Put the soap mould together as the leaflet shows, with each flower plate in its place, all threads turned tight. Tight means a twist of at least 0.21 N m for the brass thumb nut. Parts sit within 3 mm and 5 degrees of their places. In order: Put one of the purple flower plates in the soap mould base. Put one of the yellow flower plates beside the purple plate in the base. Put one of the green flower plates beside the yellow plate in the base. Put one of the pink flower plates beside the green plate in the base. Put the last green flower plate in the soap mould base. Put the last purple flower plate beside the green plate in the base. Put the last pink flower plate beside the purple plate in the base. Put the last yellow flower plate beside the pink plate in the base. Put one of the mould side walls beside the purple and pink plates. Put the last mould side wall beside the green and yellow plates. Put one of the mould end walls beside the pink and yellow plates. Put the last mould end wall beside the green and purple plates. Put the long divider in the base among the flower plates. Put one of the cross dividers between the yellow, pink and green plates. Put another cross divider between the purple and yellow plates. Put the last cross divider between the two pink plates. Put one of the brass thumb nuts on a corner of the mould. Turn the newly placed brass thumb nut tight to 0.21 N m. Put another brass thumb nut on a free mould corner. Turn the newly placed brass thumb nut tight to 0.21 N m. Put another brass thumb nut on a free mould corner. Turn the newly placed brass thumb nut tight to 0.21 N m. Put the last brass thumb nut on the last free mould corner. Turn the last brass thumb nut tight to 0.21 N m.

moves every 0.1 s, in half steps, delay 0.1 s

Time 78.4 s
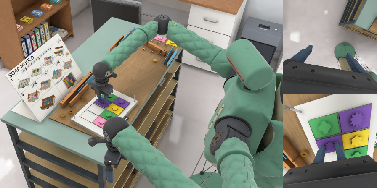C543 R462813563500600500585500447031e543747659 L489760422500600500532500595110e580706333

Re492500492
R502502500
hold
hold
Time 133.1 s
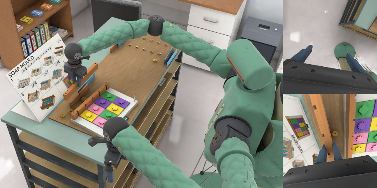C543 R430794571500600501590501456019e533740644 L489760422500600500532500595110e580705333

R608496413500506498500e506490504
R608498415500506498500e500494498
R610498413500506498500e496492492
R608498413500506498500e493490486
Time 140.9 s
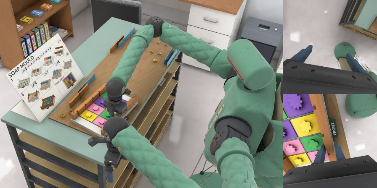C543 R481811529500600500585500448028e532741643 L489760422500600500532500595110e580705333

hold
R502490502
R502480502
R502458502500500502500
R498442504500500502494
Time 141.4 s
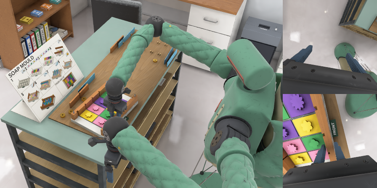C543 R481809529500600500585500447028e532740644 L489760422500600500532500595110e580705333

R483446515
R466466532500498500500
R439484555500496500500
R414492574500494500500
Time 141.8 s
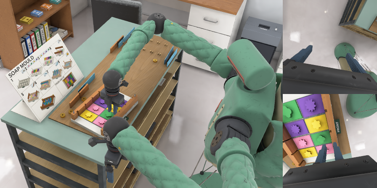C543 R476800533500600500586500448022e534737645 L490760422500600500532500595110e580705333

R404498582500494500500e502512506
R400498585500494500500
R400496585
R400496585500494502500
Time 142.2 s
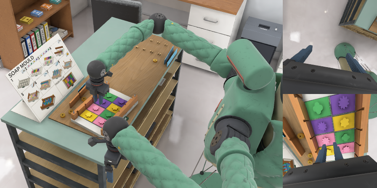C543 R456800550501600500588500452022e536738648 L489760422500600500532500595110e580705333

R400496585500494502500
R402496584500494502500
R417498572502494502500
R435500555
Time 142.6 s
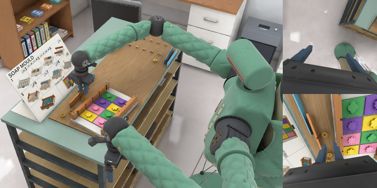C543 R435800567500600500589499455022e535742647 L489760422500600500532500595110e580705333

R460510534
R483522515
R498526504
R502522500500498500500e492512490
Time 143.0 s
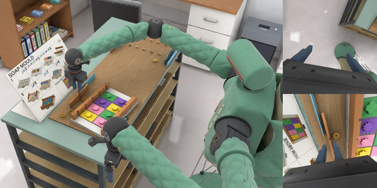C543 R427803573500600500590500456022e533744645 L489760422500600500532500595110e580705333

R504512500
R504502500500500500500
hold
hold
hold
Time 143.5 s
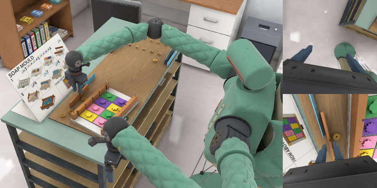C543 R427806573500600500590500457022e532745645 L489760422500600500532500595110e580705333

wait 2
R502500500
R502506500
R502518500
R502528502
R502536502
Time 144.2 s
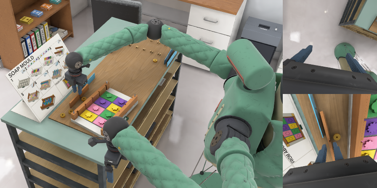C543 R427809573500600500590500457022e532746645 L489760422500600500532500595110e580705333

R502536502
R502524500
R502512500
hold
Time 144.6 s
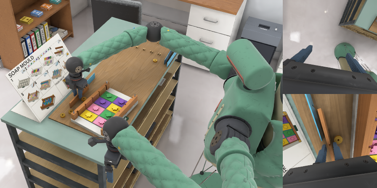C543 R427815573500600500590500457022e532750645 L489760422500600500532500595110e580705333

hold
hold
R502496502500500500478
hold
hold
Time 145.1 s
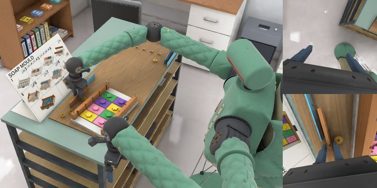C543 R427816573500600501590500457021e532750645 L489760422500600500532500595110e580705333

R504498500
hold
hold
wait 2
R502490502
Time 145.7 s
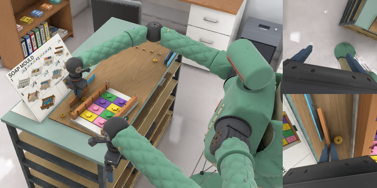C543 R427816573500600501590500457007e532750645 L489760422500600500532500595110e580705333

R502476500
R504448500
R506424494500494502500
R517412477500478500500
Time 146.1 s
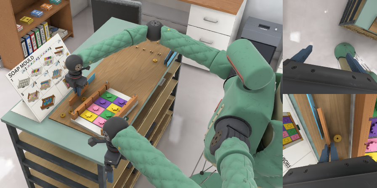C543 R427809573500600501590500457007e532748645 L489760422500600500532500595110e580705333

R530424451500458500500
R544450424502436500500
R553476404502420500500
R559492393502408498500e474498459
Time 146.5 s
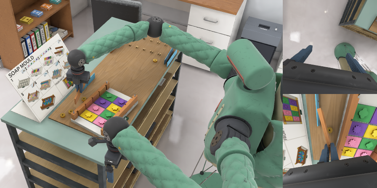C543 R434797561499600501600501491007e532741643 L490760422500600500532500595110e580705333

R561496393502406498500
R561498393502408500500
R559498395502410502500
R553496404502418500500
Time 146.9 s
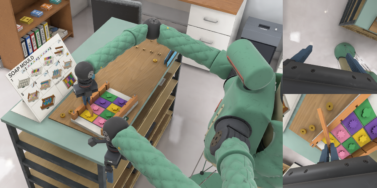C543 R446796538498600502583500555007e528740636 L489760422500600500532500595110e580705333

R544496422502432500500
R528498451500458500500
R515502479500480500500
R506508496
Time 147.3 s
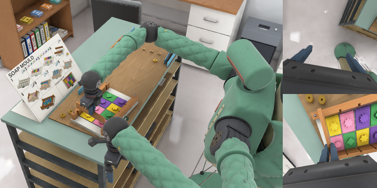C543 R453796524497600502554500584007e524741630 L489760422500600500532500595110e580705333

R504512500
R502508500
R502502500
hold
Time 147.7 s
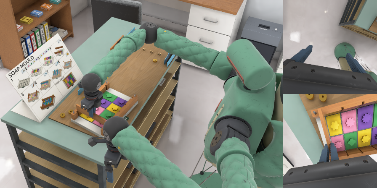C543 R453799524497600502553500585007e524742629 L489760422500600500532500595110e580705333

hold
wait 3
R502496500500500502500
R502496500502500504500
R502498500
